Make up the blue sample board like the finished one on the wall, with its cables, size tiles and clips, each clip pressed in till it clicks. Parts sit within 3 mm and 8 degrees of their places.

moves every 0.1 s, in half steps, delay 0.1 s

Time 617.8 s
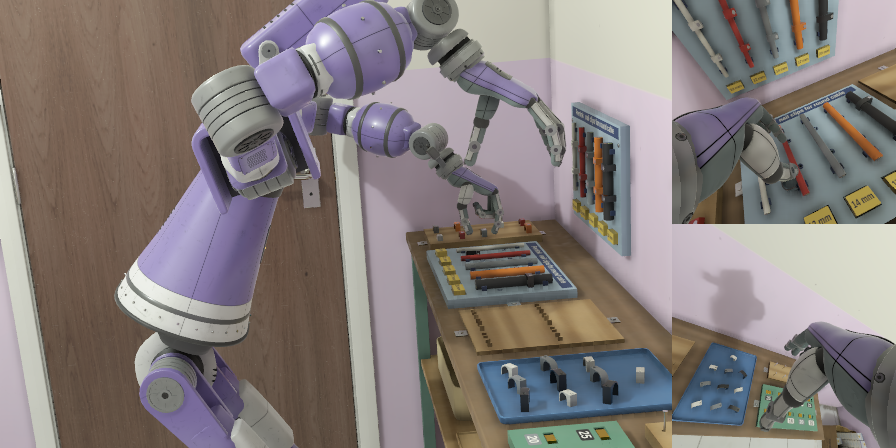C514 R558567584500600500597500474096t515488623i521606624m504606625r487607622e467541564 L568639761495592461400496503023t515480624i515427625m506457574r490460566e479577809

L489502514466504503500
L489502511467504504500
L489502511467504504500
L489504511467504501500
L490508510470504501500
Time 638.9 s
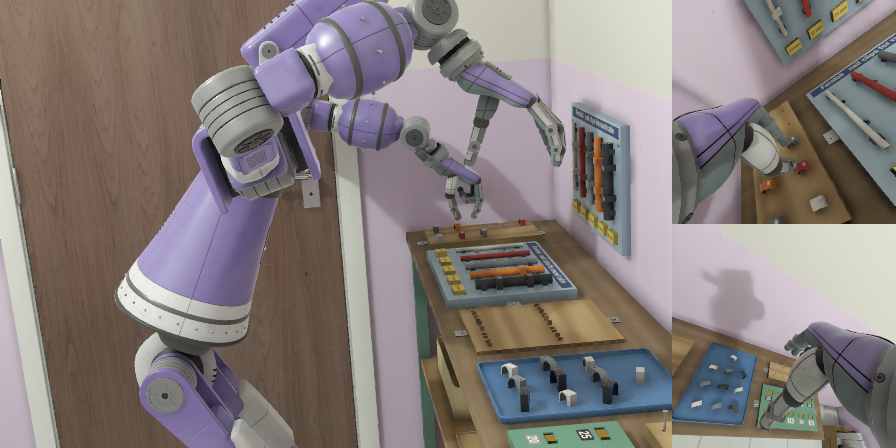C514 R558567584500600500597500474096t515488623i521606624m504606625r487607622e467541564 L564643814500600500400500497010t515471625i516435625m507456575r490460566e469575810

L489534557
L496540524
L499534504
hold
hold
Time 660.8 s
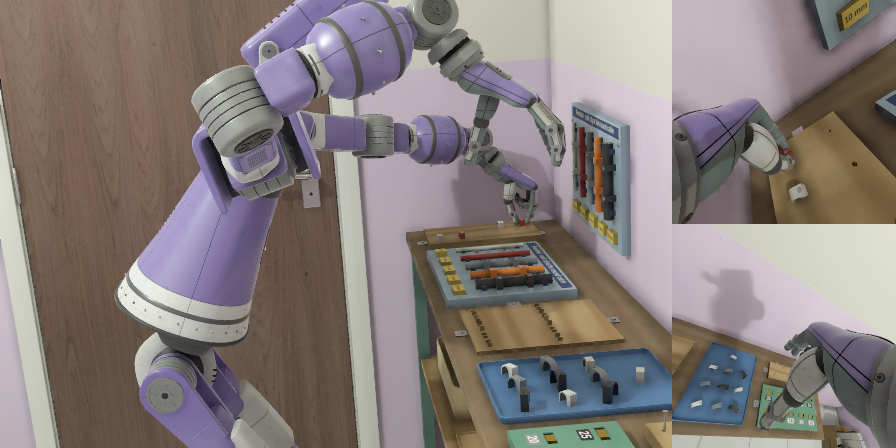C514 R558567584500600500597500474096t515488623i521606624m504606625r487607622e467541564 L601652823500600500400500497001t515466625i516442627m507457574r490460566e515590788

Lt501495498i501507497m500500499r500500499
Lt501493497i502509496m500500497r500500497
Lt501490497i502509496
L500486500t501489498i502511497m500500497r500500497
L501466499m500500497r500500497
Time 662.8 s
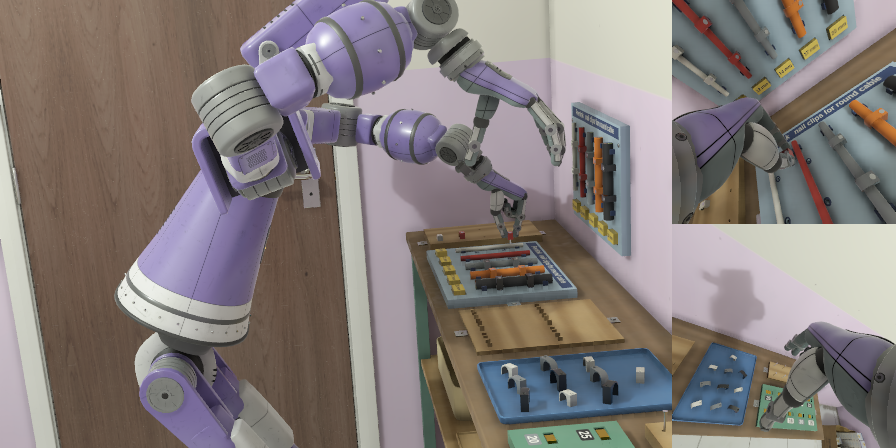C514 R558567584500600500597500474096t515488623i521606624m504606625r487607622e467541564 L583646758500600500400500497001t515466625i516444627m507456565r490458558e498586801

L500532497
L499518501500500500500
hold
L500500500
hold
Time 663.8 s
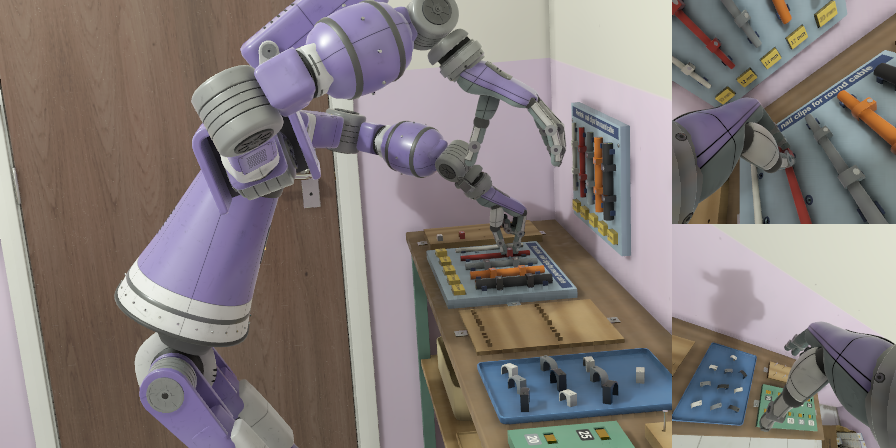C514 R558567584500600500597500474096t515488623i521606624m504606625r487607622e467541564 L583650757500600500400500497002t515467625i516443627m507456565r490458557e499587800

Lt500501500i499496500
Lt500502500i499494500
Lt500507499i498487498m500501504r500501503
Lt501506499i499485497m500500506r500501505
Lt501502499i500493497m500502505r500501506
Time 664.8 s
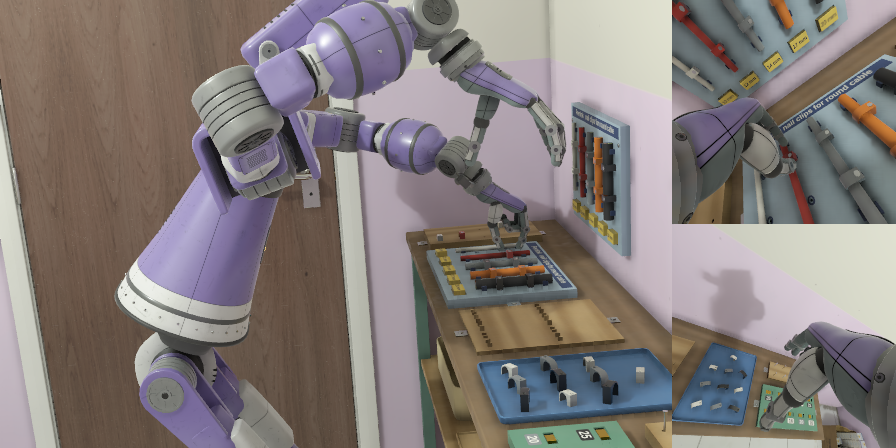C514 R558567584500600500597500474096t515488623i521606624m504606625r487607622e467541564 L583646758500600500400500497011t515472625i515434625m507458572r490460565e497585801

L467476578m500499502
L462490589
L459498592
L459500595
L459502598
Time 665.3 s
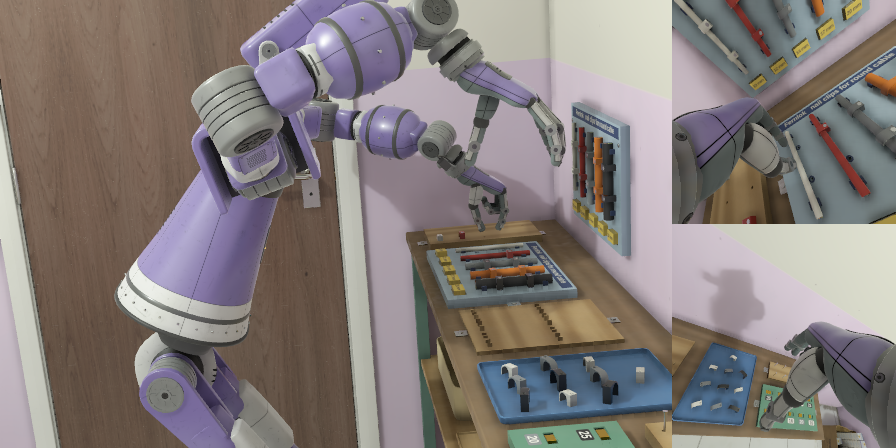C514 R558567584500600500597500474096t515488623i521606624m504606625r487607622e467541564 L573642780500600500400500497010t515471625i515435626m507456574r490460565e479579809

L457502599
L462514586
L470534569
L482546544
L491544520
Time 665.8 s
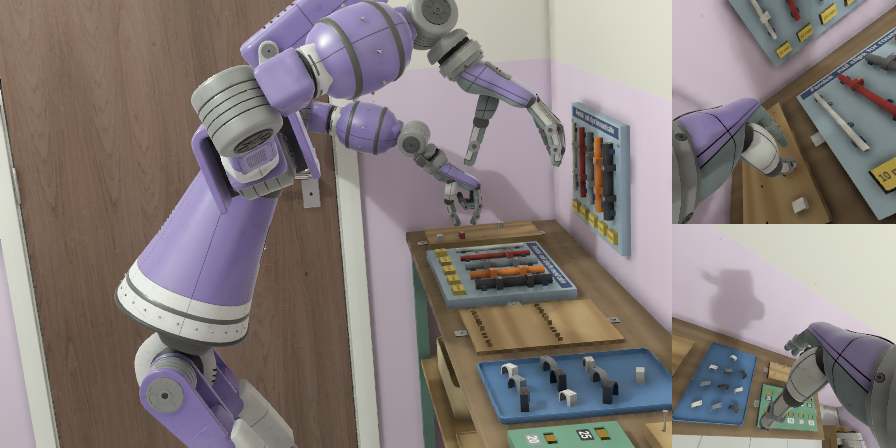C514 R558567584500600500597500474096t515488623i521606624m504606625r487607622e467541564 L563648804500600500400500497010t515471625i515435626m507456574r490460565e469576810

L499532501
hold
L500502500
hold
Lt500499500i500501500
Lt500494500i501505500
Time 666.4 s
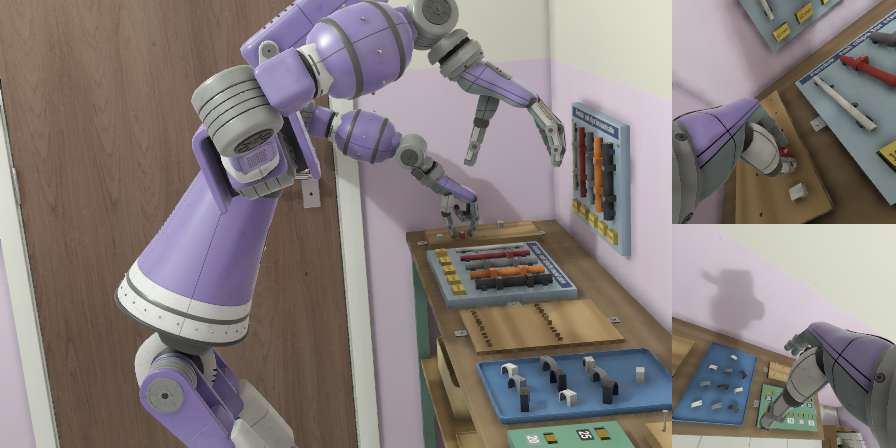C514 R558567584500600500597500474096t515488623i521606624m504606625r487607622e467541564 L563652804500600500400500497010t515471625i515435626m507456574r490460565e470577810

hold
Lt500494500i501506500
Lt500494500i500505500
Lt500494500i500506500
Lt500496498i500504498m500500499
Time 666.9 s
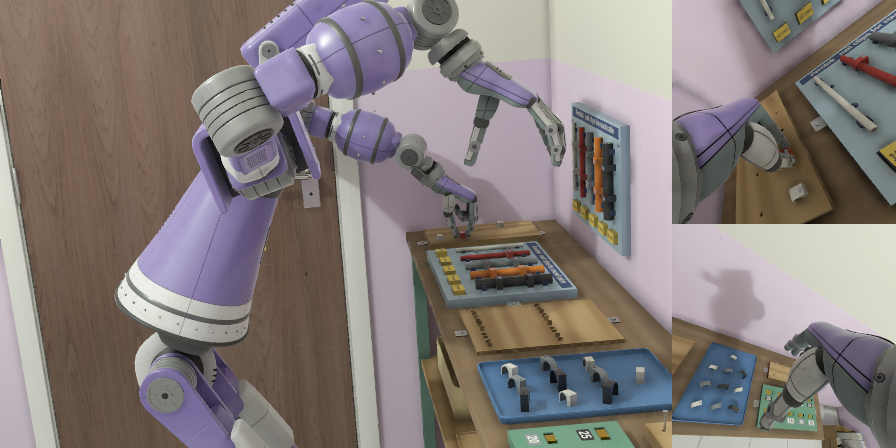C514 R558567584500600500597500474096t515488623i521606624m504606625r487607622e467541564 L563652804500600500400500497001t515465626i516441627m507456575r490460565e470577810

Lt500492497i501508497m500500497r500500498
Lr500500497
L500490500t501490497i502509497m500500497
L500474500m500500497r500500497
L501460490
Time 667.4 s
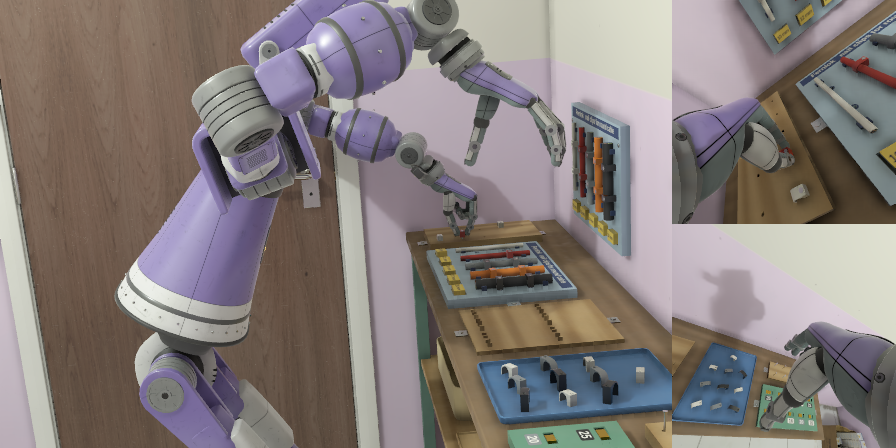C514 R558567584500600500597500474096t515488623i521606624m504606625r487607622e467541564 L563649804500600500400500497000t515464625i516442626m507456571r490460562e469576810

L503448472i501509498m500500497r500500497
L507458445
L510480419m500500497r500499497
L511496404
L511502401i501509497m500500497
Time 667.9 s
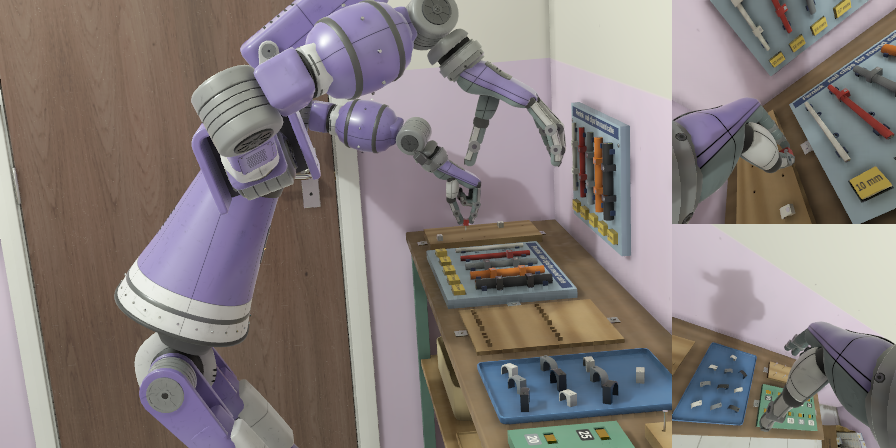C514 R558567584500600500597500474096t515488623i521606624m504606625r487607622e467541564 L565641787500600500400500497000t515464624i516442626m507456567r490459558e471576810

L511502404e544514493
L510500402e550514490
L511502407e552518487
L510514408e557524483
L507524434e544522484
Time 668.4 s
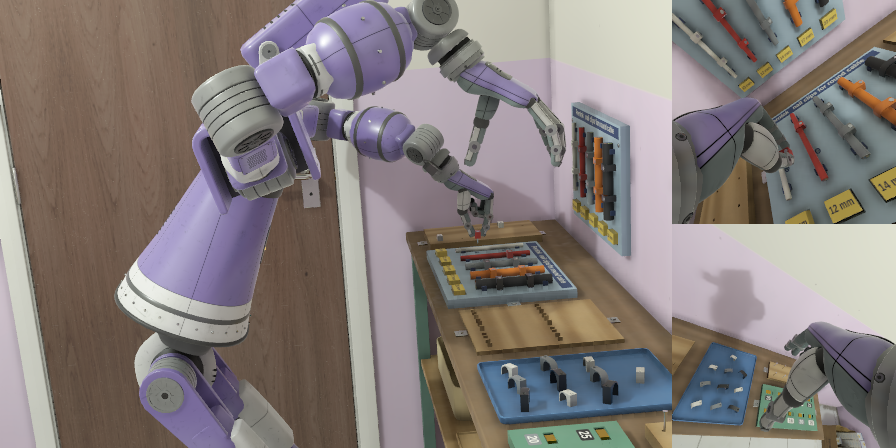C514 R558567584500600500597500474096t515488623i521606624m504606625r487607622e467541564 L568643761500600500400500497000t515464625i516442626m507456565r490459558e485581807

L503538469e524518490
L500538494
L500526503
L500514500
hold
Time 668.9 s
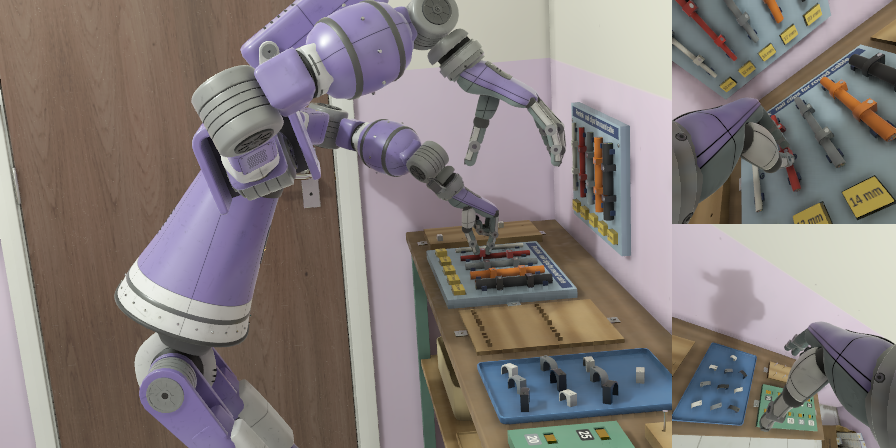C514 R558567584500600500597500474096t515488623i521606624m504606625r487607622e467541564 L568650757500600500400500497000t515464625i516442626m507456565r490459558e489585805

hold
hold
Lt502493498i501507498r500499499
Lt500497499i500503499r500499500
L500498500t500501500i500499500r500501500
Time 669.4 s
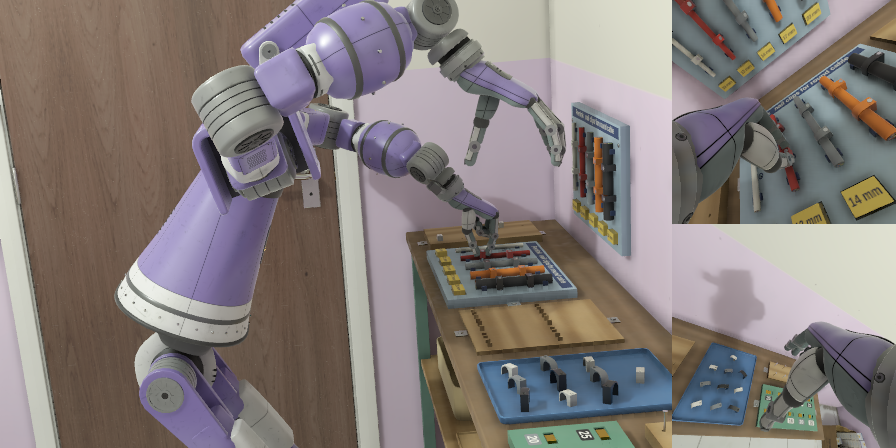C514 R558567584500600500597500474096t515488623i521606624m504606625r487607622e467541564 L568650757500600500400500497001t515465625i516441626m507456565r490458557e489585805

Lt500501500i500499500r500501501
Lt500502500i500498500
Lt500502500i500498500
Lt500505500i499495500m500500501
Li499495500m500499503r500501504
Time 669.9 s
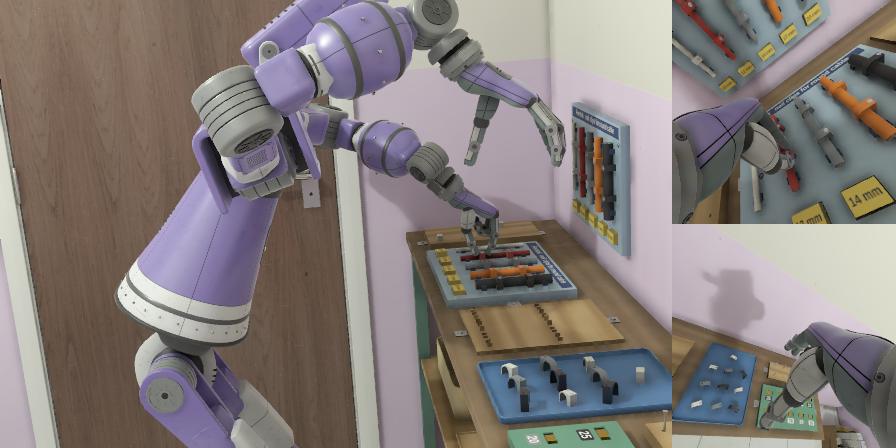C514 R558567584500600500597500474096t515488623i521606624m504606625r487607622e467541564 L568650757500600500400500497005t515468625i516438626m507456565r490459558e489585805

Lm500500504r500501506
Li500499499r500501506
Lm499502505r500500504
hold
L500498500m500501504
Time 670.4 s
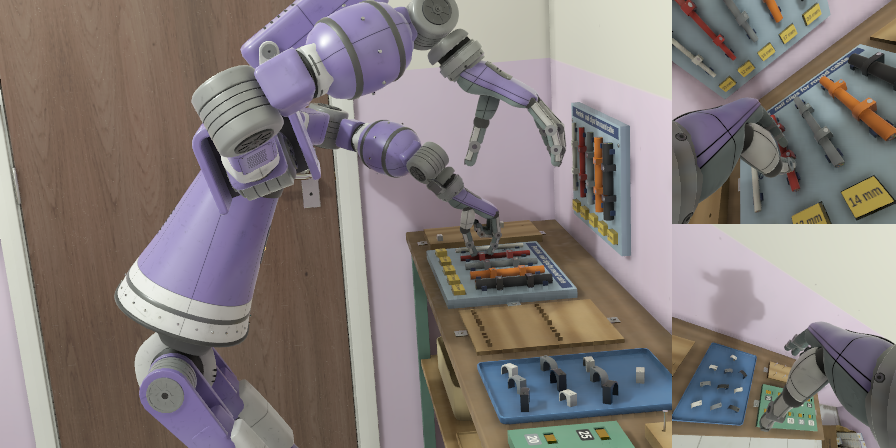C514 R558567584500600500597500474096t515488623i521606624m504606625r487607622e467541564 L568650757500600500400500497009t515471625i515435625m506458572r490460565e489585805

L500486500r500500501
L501470504m500499502
L508462528
L517464557
L524478578
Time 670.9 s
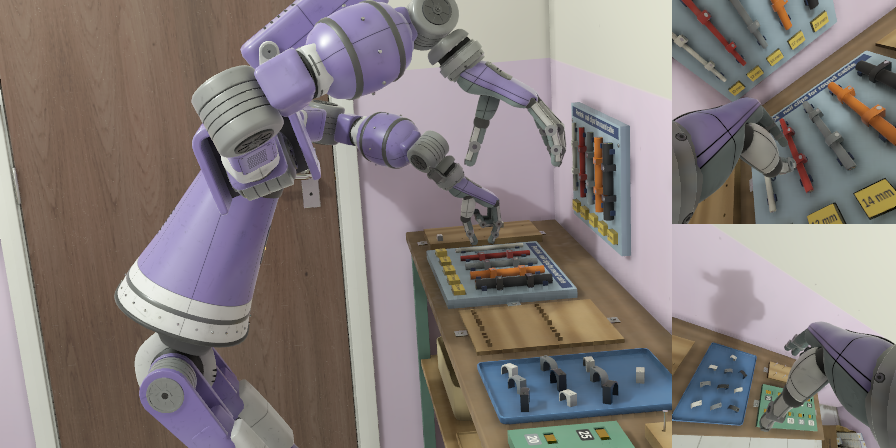C514 R558567584500600500597500474096t515488623i521606624m504606625r487607622e467541564 L570643763500600500400500497010t515471625i515435625m506457574r490460566e486581807

L528492591
L530500595
L530502595
L530500595
L528500596
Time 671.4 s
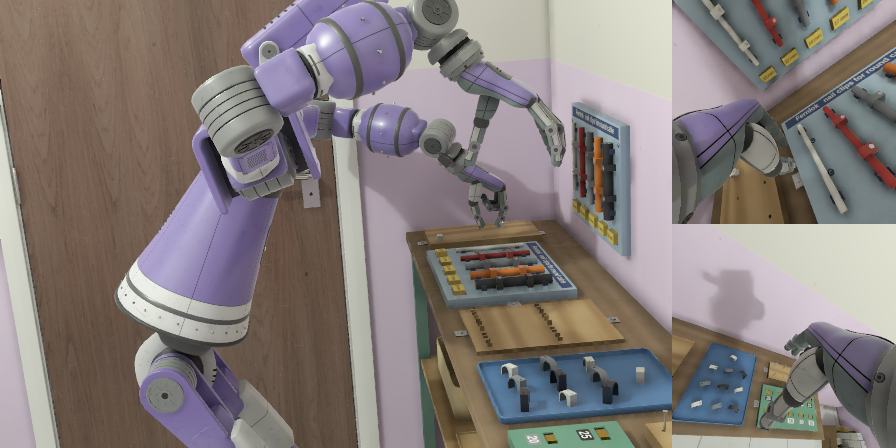C514 R558567584500600500597500474096t515488623i521606624m504606625r487607622e467541564 L579642791500600500400500497010t515471625i515435625m506457574r490460566e483580808

L530500598
L530502595e524500493
L530502595
L528502591
L523522576
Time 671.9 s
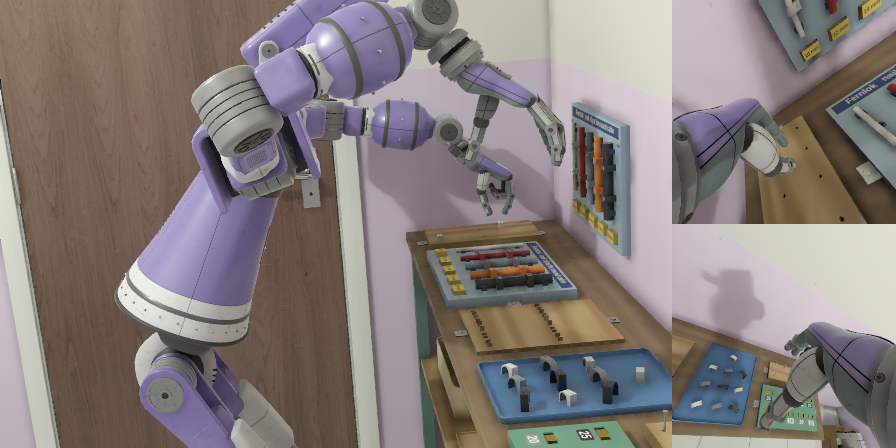C514 R558567584500600500597500474096t515488623i521606624m504606625r487607622e467541564 L586642814500600499400500497010t515471625i515435625m506457574r490460566e490581805

L517544557
L508548531
L503542511
L500524500
L500508500
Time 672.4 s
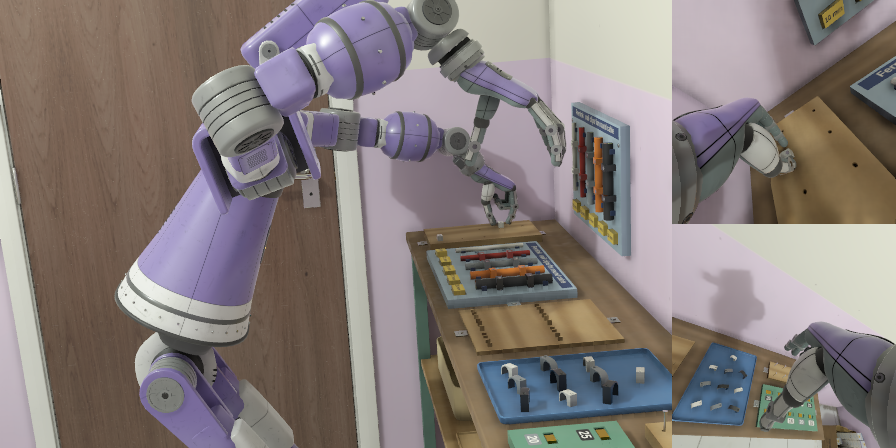C514 R558567584500600500597500474096t515488623i521606624m504606625r487607622e467541564 L589652822500600500400500497010t515471625i515435625m506457574r490460566e496587801

hold
hold
Lt501496500i500501500
Lt500494499i500504500
hold
Lt500495500i500504500
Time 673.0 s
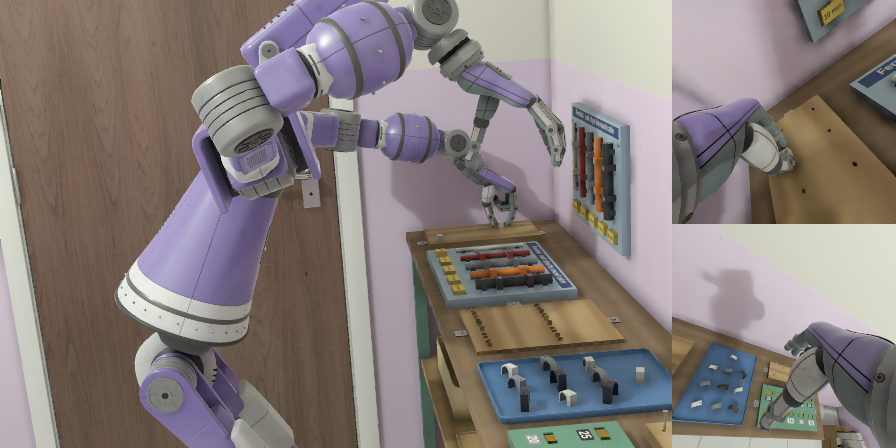C514 R558567584500600500597500474096t515488623i521606624m504606625r487607622e467541564 L589653822500600500400500497003t515466624i515438625m506457574r490460566e496587801

Li500504500
Lt500497500i500504500
Lt500502500
Lt501495498i501504498m500500499r500500499
L500498500t501491497i501506497m500500497r500500497
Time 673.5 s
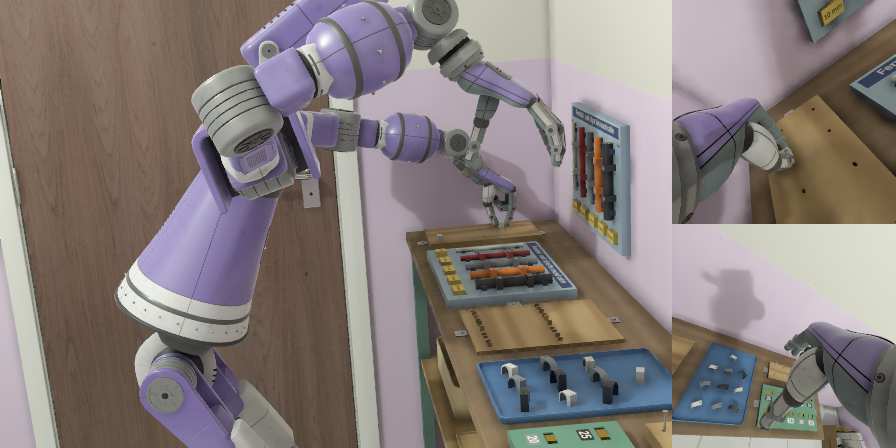C514 R558567584500600500597500474096t515488623i521606624m504606625r487607622e467541564 L589653822500600500400500497001t515465624i516441625m506457574r490460566e496587801

L500486500i501505498
L499470499m500500497r500500497
L499454484t501493498m500500497r500500497
L496448465i501507498m500500497
L492464435m500500497r500500497
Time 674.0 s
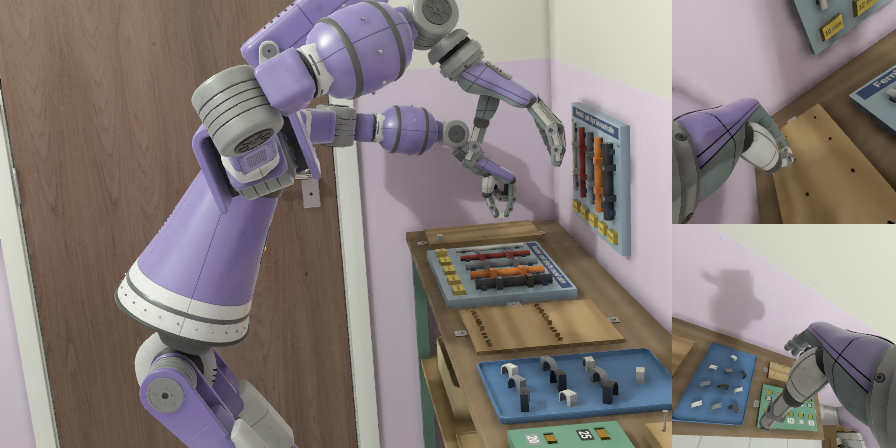C514 R558567584500600500597500474096t515488623i521606624m504606625r487607622e467541564 L588642817500600500400500497000t515463624i516441625m506456569r490460561e493583804

L489486412e476480513
L487500402m500500497r500499498
L489500398
L489502401
L489502404m500499498r500499499
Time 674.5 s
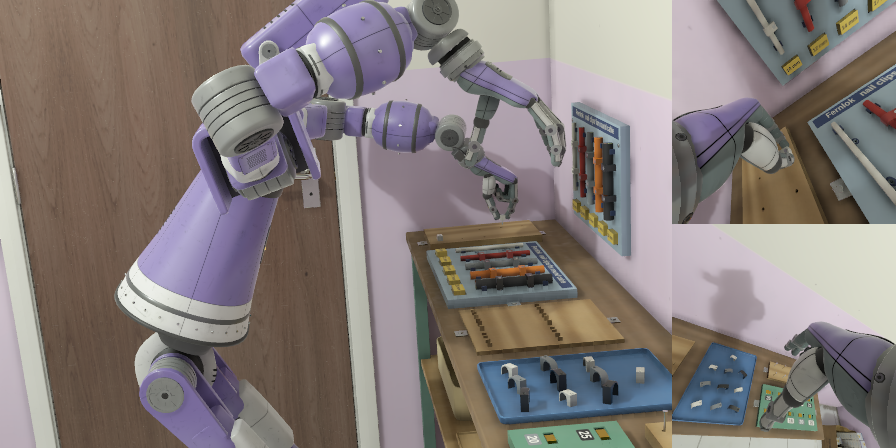C514 R558567584500600500597500474096t515488623i521606624m504606625r487607622e467541564 L585642793500600501400500497000t515463624i516441625m507456566r490459559e488580806

L489506401
L489512409
L493528442
L499540479
L499538496
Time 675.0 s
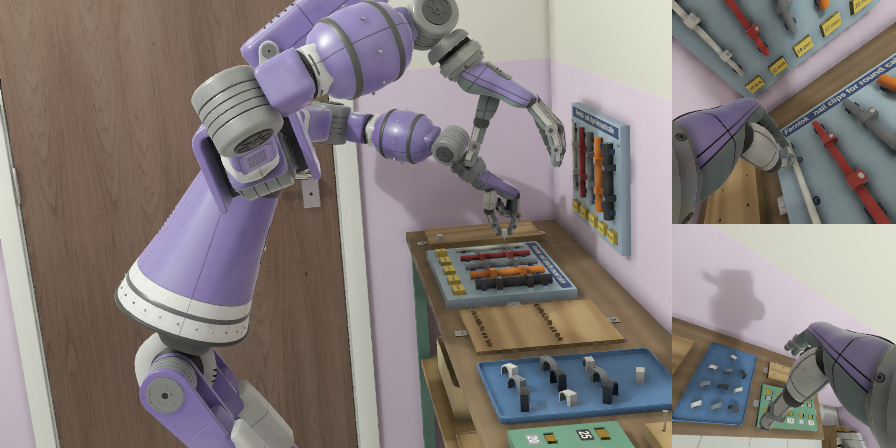C514 R558567584500600500597500474096t515488623i521606624m504606625r487607622e467541564 L583648774500600500400500497001t515463624i516441625m507455564r490458558e491584804

L500522500
L500512500
hold
hold
Lt501495499i501505499
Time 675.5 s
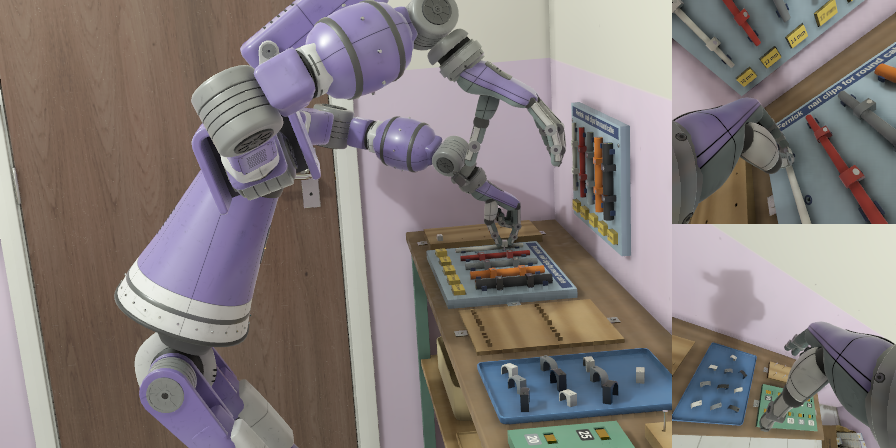C514 R558567584500600500597500474096t515488623i521606624m504606625r487607622e467541564 L583651774500600500400500497000t515463624i516441625m507455564r490458558e492585804

Lt500498500i500502500
L500498500t500501500i500499500
hold
Lt500502499i500498499
Lt500502500i499498500
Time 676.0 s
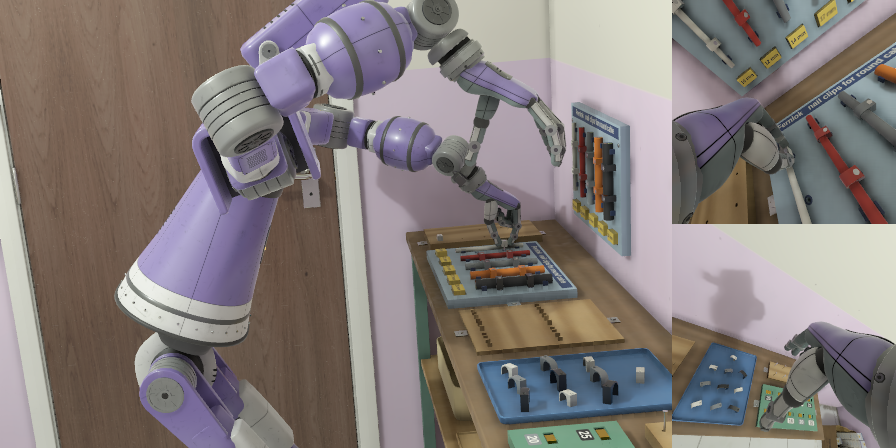C514 R558567584500600500597500474096t515488623i521606624m504606625r487607622e467541564 L583651774500600500400500497003t515465624i516439625m507455564r490458558e492585804

Lt500504500i499496500
Lt500504500i499498500m500500502r500501502
Lt500504500m500499504r500501505
Li500499500m500501506r500501506
L500498500m500500504r500501505
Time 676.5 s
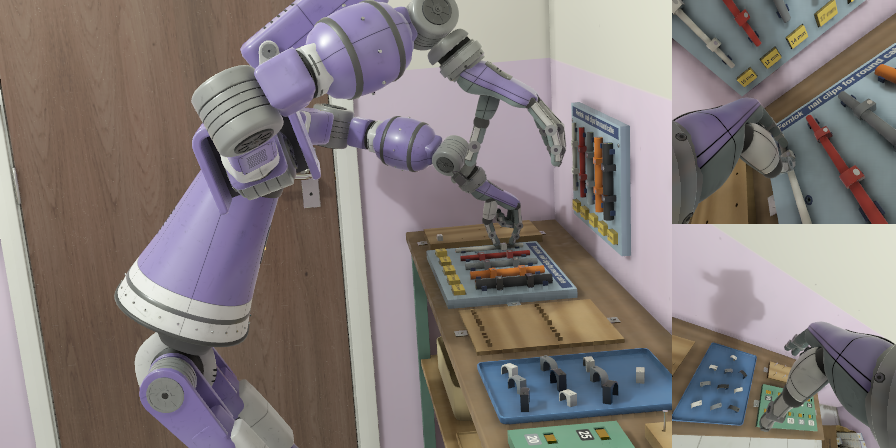C514 R558567584500600500597500474096t515488623i521606624m504606625r487607622e467541564 L583651774500600500400500497009t515470624i515436625m507455568r490459562e492585804

L500486500r500501503e501488501
L497472503m500500502r500500502
L480462517
L460462534m499500502
L445474549m499500502
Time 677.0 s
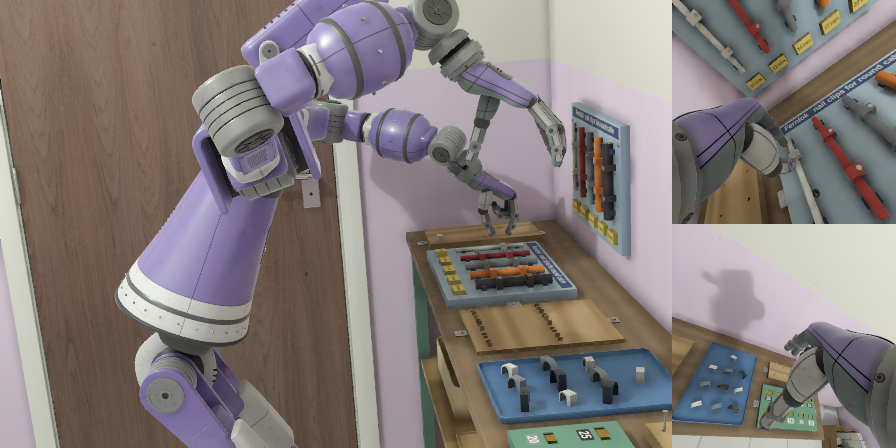C514 R558567584500600500597500474096t515488623i521606624m504606625r487607622e467541564 L579643778500600500400500497010t515471624i515435625m507456571r490460566e486580806

L433490561
L429500565m500500502
L428502566
L426502565
L429504562m500500501
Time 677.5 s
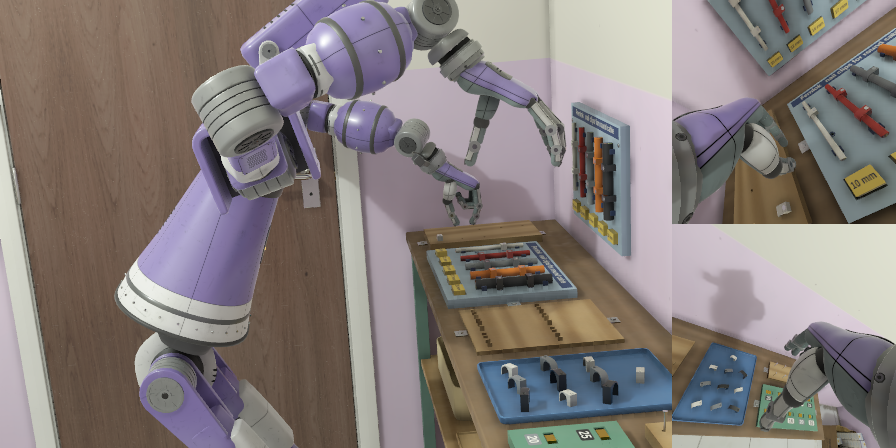C514 R558567584500600500597500474096t515488623i521606624m504606625r487607622e467541564 L557642797500600500400500497010t515471624i515435625m506456574r490460566e465573811

L442524552
L462544535
L480550520
L494540506
L500524500
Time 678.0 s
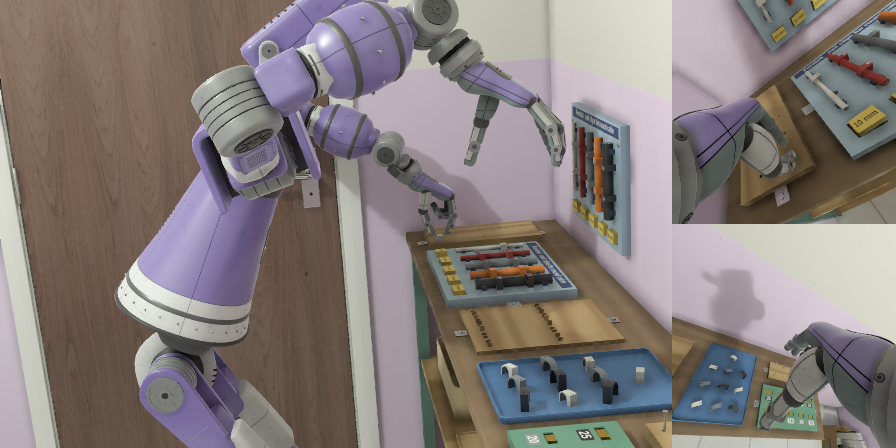C514 R558567584500600500597500474096t515488623i521606624m504606625r487607622e467541564 L550651803500600500400500497010t515471624i515435625m506456574r490460566e459571810

hold
hold
hold
Lt500496500i500504500
hold
Li500504500
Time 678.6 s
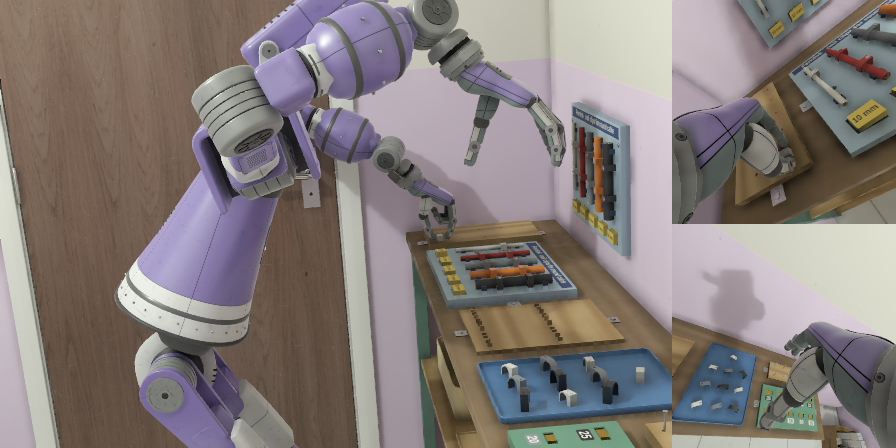C514 R558567584500600500597500474096t515488623i521606624m504606625r487607622e467541564 L550653804500600500400500497005t515468624i515438625m506456574r490460566e459571810

Lt500497500i500505500
Lt500497500
Lt500497500i500505500
Lt500499500i500502500
Lt501495499i501506498m500500498r500500499
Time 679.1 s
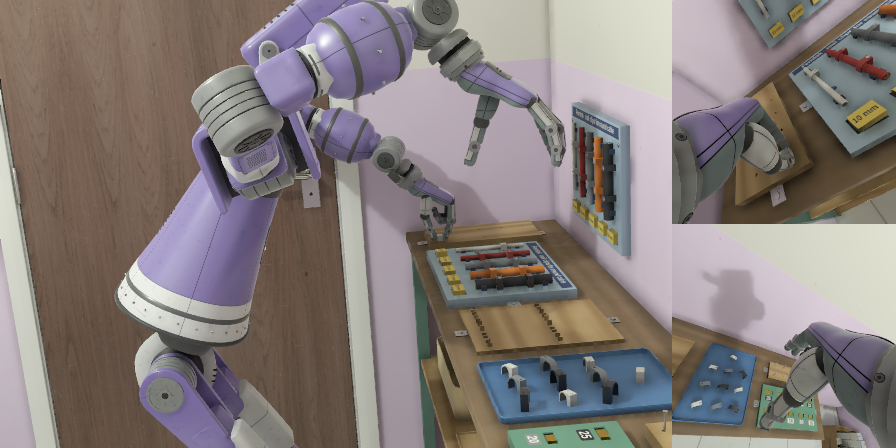C514 R558567584500600500597500474096t515488623i521606624m504606625r487607622e467541564 L550652803500600500400500497002t515466624i516442626m506456574r490459566e459571810

L500494500t501494498i501507497m500500497r500500497
L500480500t501491498i501508498m500500497
L503462494i501507498m500500497r500500497
L510448482m500500497r500500497
L524454462m500500497
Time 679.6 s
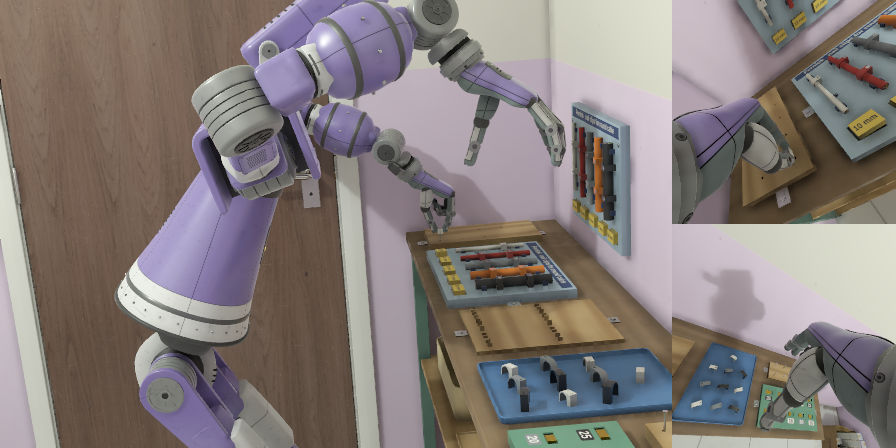C514 R558567584500600500597500474096t515488623i521606624m504606625r487607622e467541564 L551645802500600500400500497001t515465625i516442626m506456570r490459562e458570810

L538476439t500493498m500500497r500500497
L547494422
L550500417m500500497r500499498
L548506421
L547512422
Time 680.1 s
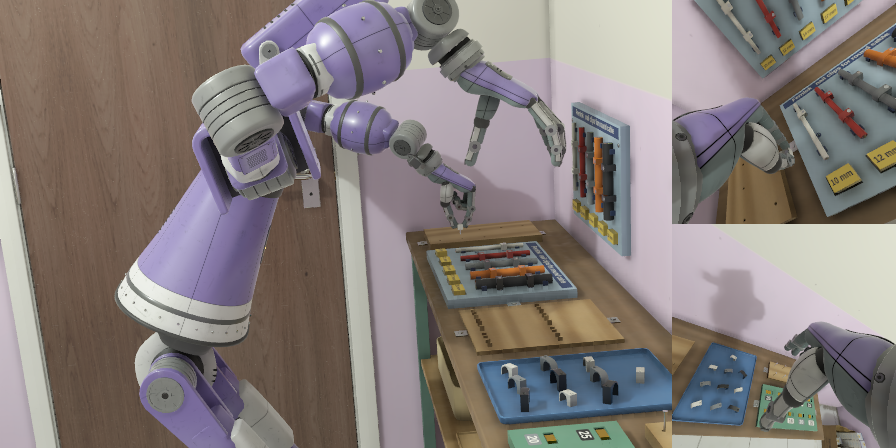C514 R558567584500600500597500474096t515488623i521606624m504606625r487607622e467541564 L564643780500600500400500497001t515465625i516442626m506456566r490459558e472576810

L534522441t501493498m500500498r499499499e555520490
L516534470e533512493
L504536493e516508496
L499528501
L500516500
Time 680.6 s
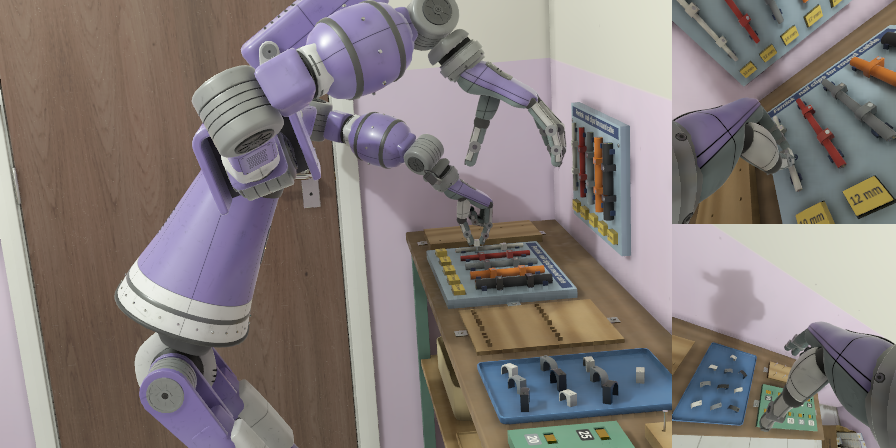C514 R558567584500600500597500474096t515488623i521606624m504606625r487607622e467541564 L568650774500600500400500497001t515465625i516443626m506456564r489458557e480580808

hold
L500502500
hold
hold
Lt501496499i501504499
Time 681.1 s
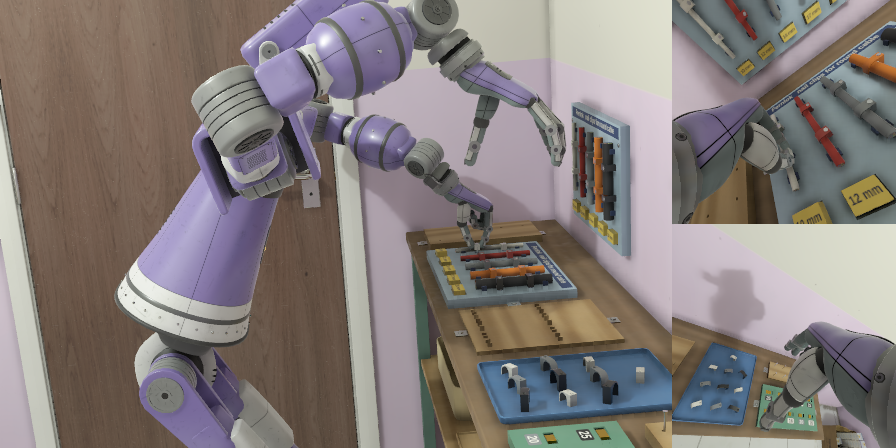C514 R558567584500600500597500474096t515488623i521606624m504606625r487607622e467541564 L568651774500600500400500497001t515465625i516443626m506456564r489458557e480580808

Lt500499500i500501500
L500498500t500501500i500499500
Lt500502500i500499500
Lt500502500i500498500
Lt500503500i499497500
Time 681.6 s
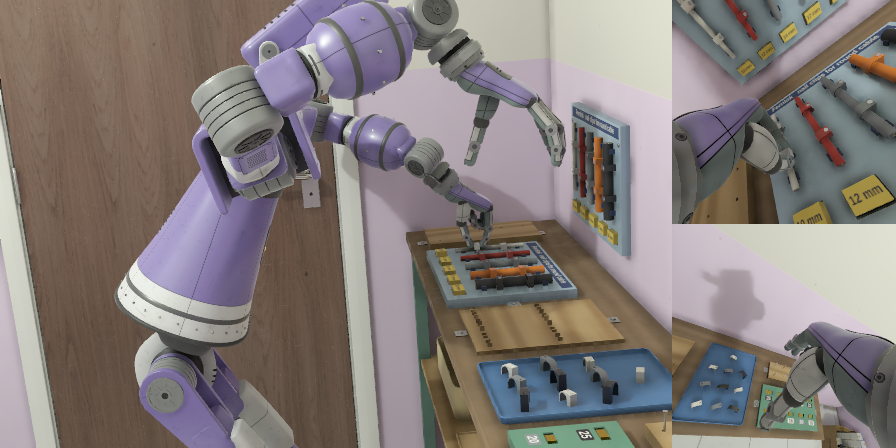C514 R558567584500600500597500474096t515488623i521606624m504606625r487607622e467541564 L568651774500600500400500497004t515468625i516441626m506456564r489458557e480580808

Lt500505500i499494500m500501503r500501503
Lt500503500m500502504r500501505
Lm500501507r501502506
Lr501501505
Lm500499504
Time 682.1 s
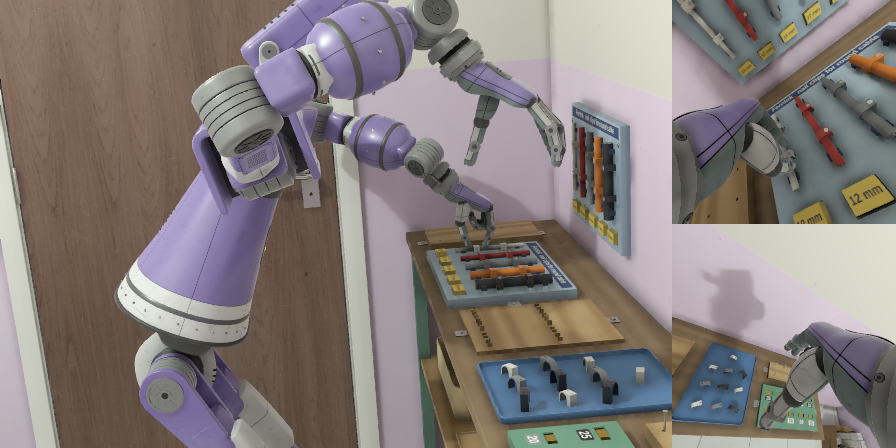C514 R558567584500600500597500474096t515488623i521606624m504606625r487607622e467541564 L568650774500600500400500497010t514471625i515435626m506457571r490460564e480580808

Lm500500502r500500502
L500492500i500501499m500500502
L500476500500500497500m500500502
L499468501497500489500
L496472501494500477500
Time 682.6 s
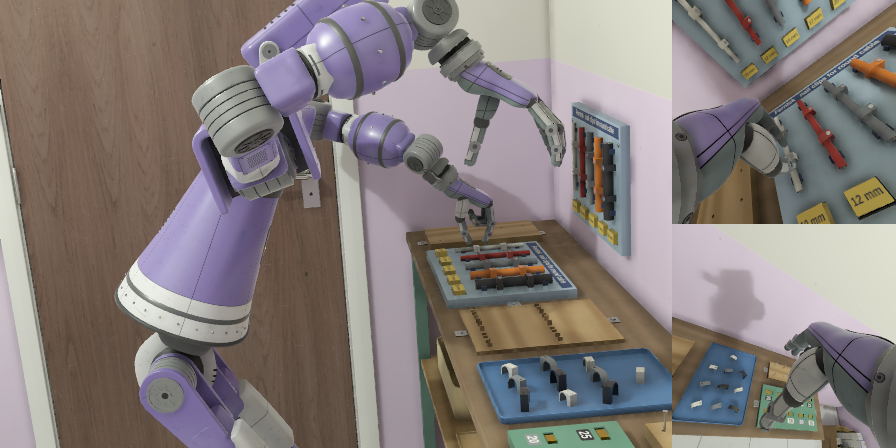C514 R558567584500600500597500474096t515488623i521606624m504606625r487607622e467541564 L568646774504600499400504497010t515471625i515436625m507457574r490460566e478579809

L494480503493500470500
L496482501492500466500
L494484500492500469500
L494490500493500476500
L497494500497500486500
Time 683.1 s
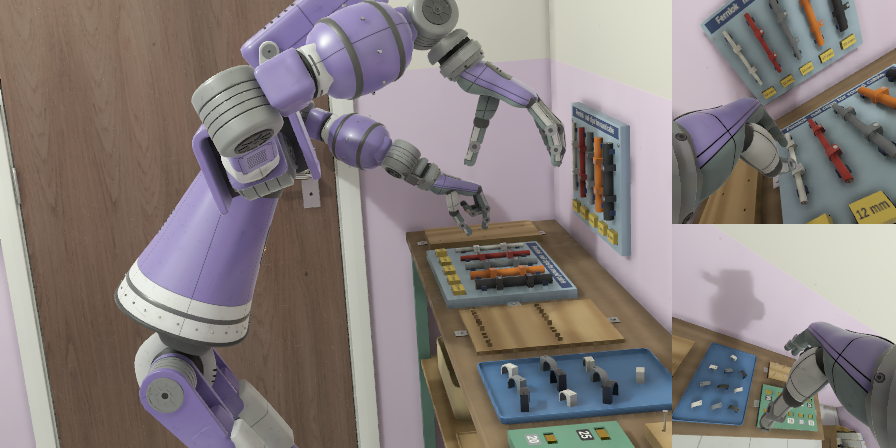C514 R558567584500600500597500474096t515488623i521606624m504606625r487607622e467541564 L568641774531595493405530495010t515471625i515435625m507457574r490460566e468576810

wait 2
L501500501500500500500
L500500500
L500500500
Lt503499500i500497501m500500501
Lt526487497i499479501m499498515r500501505
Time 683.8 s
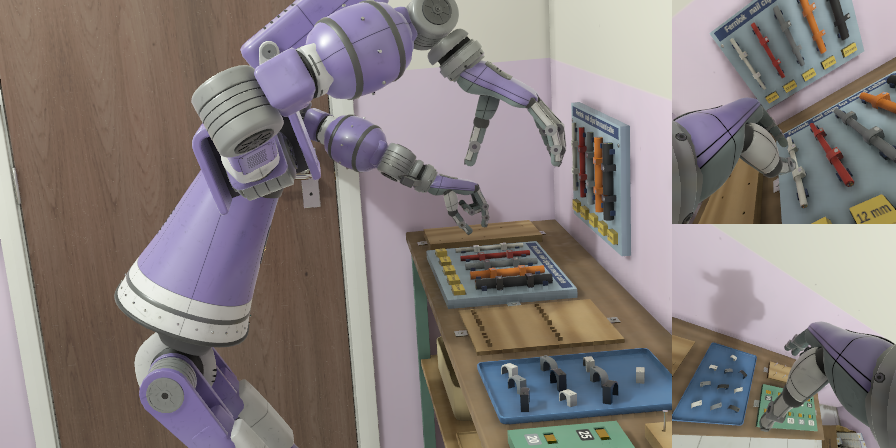C514 R558567584500600500597500474096t515488623i521606624m504606625r487607622e467541564 L568641774533594492406533496010t515471625i515435625m507457574r490460566e468576810

Lt546469486i501451494m497476543r499495530
Lt547452470i505437480m496425546r495456553
Lt524444458i510448476m496395513r489404532
Lt498452461i509469479m501414485r491403503
Li507487489r499436478
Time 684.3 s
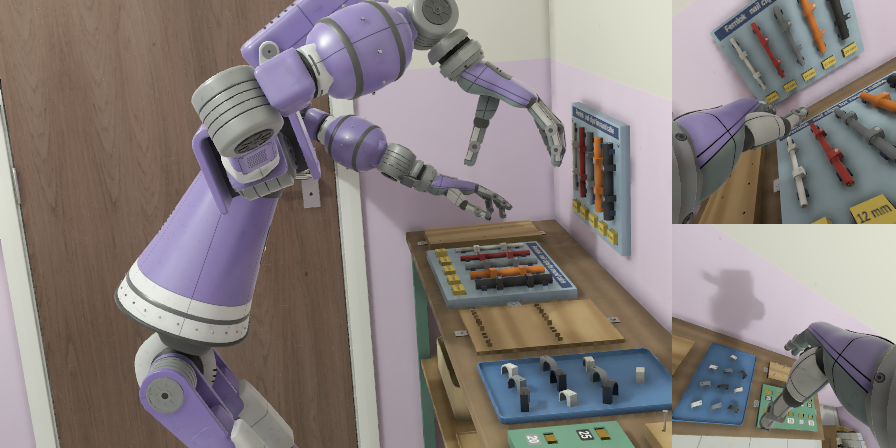C514 R558567584500600500597500474096t515488623i521606624m504606625r487607622e467541564 L568641774533594492406533496033t568410584i523364604m502358613r480377614e468576810

Lt493489491i502500501m502494495r503488492
Lt499505505i496521517m500521515r503506504
Lt495520512i491553527m499569519r503545519
Lt484534513i492576521m501598486r505585498
Lt471543503i496566508m502581457r506588462
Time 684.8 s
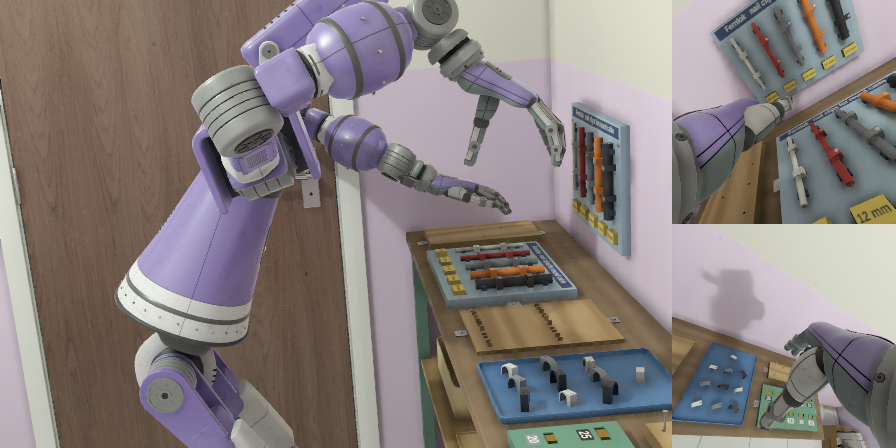C514 R558567584500600500597500474096t515488623i521606624m504606625r487607622e467541564 L568641774533594492406533496000t553416588i517408627m504417623r485406620e468576810

Lt470539495m502539455r505554447
Lt478526492
Lt490512497
Lt497503497m501501495r500500496
L493502499t498502498i501505498
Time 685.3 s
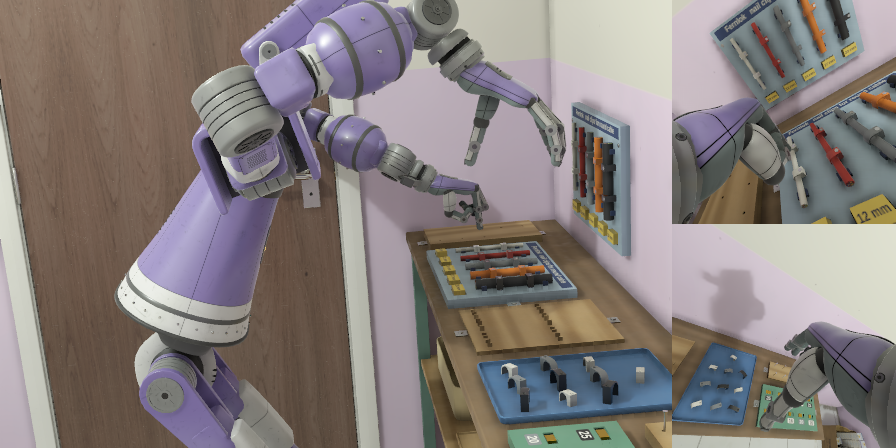C514 R558567584500600500597500474096t515488623i521606624m504606625r487607622e467541564 L568641774533594492406533496000t523454582i517447626m506456577r490460567e468576810

L477504491
L455506486
L432508477i500503499
L421516474
L426530477
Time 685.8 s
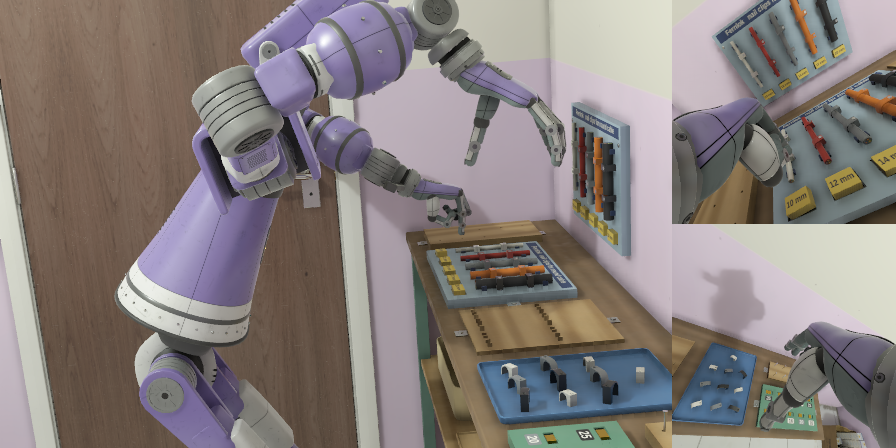C514 R558567584500600500597500474096t515488623i521606624m504606625r487607622e467541564 L552644769533594493406533496000t521456580i518454624m507457574r490460566e460572810

L449538483
L476538490
L496532499
L500524503
L500514503
